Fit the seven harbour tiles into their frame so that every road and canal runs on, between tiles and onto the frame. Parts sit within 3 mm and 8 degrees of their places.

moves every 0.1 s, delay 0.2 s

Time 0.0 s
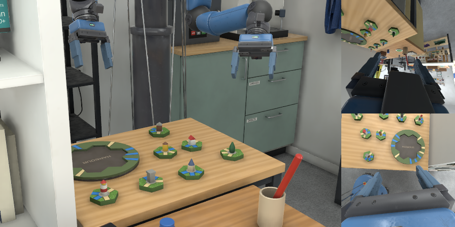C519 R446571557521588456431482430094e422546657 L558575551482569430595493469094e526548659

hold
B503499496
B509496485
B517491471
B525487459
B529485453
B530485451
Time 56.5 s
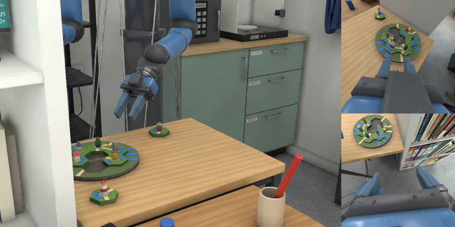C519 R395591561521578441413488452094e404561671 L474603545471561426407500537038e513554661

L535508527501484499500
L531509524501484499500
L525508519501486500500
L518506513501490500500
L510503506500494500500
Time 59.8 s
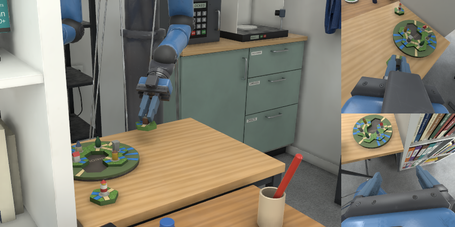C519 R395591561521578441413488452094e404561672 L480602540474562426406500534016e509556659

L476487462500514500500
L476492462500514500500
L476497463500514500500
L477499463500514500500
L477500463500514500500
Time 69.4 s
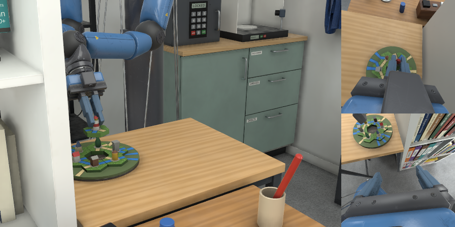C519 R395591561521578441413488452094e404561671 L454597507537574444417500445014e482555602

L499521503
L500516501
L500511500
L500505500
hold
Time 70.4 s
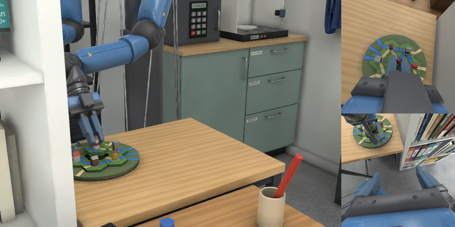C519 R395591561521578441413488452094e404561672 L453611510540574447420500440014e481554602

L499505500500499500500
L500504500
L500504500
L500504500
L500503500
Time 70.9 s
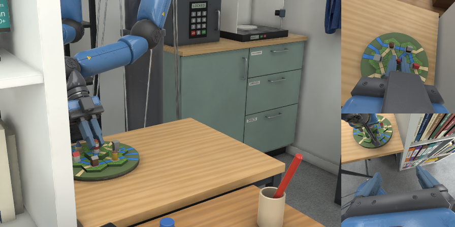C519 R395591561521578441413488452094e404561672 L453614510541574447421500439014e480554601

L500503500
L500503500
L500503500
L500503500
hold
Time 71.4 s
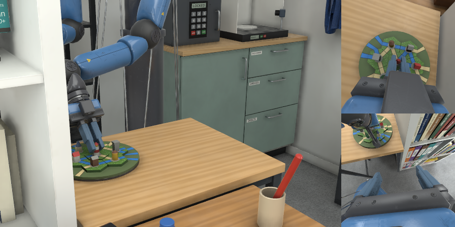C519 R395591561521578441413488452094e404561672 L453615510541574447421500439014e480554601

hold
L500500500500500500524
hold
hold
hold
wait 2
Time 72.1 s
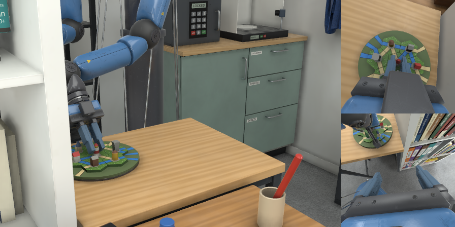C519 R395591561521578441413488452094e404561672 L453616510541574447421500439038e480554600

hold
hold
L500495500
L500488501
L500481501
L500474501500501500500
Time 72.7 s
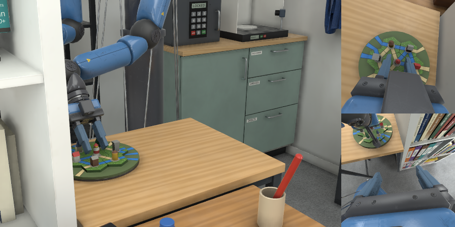C519 R395591561521578441413488452094e404561671 L453613510541574447421500439038e480554601

L498468508498503498500
L495466518496506497540
L491467530495509496540
L489471538494511496540
L488478541492512496540
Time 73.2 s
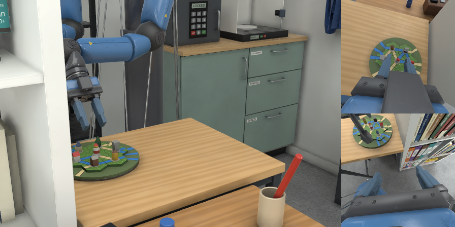C519 R395591561521578441413488452094e404561671 L450595520537569438414500448043e485557610

L488486540492512496530
L490494532493510496500
L493499522495507497500
R500500499 L496501511498504499500
hold
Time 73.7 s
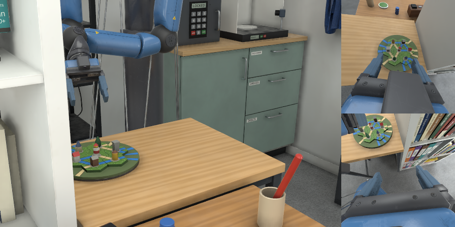C519 R395591562521578441413488452094e404561671 L445589537529559425407500464080e495561623

L500500500
hold
hold
hold
hold
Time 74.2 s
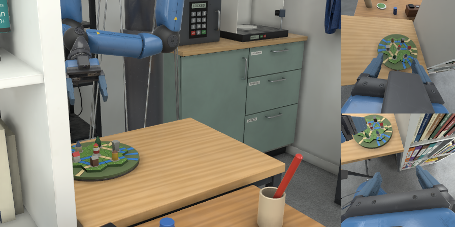C519 R395591561521578441413488452094e404561671 L445590537528559425406500465080e496561624

hold
hold
hold
hold
hold
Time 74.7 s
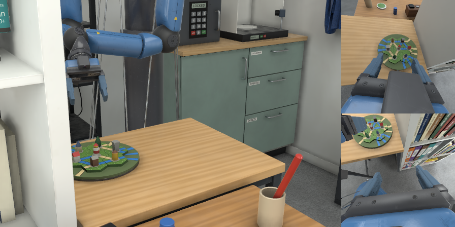C519 R395591561521578441413488452094e404561671 L445590537528559425406500465080e496561624

done
